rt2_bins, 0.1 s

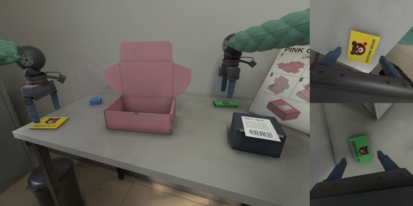R 997 -328 67, -1 0 -100, -98 -18 1, 88. L 656 365 51, 0 0 -100, -97 -23 0, 110. Base. Camera 225 -213 321, 88 27 -39, 28 -96 -3

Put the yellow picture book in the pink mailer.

0 128 128 127 128 128 126 50 128 128 128 128 128 128 1 128 128 128
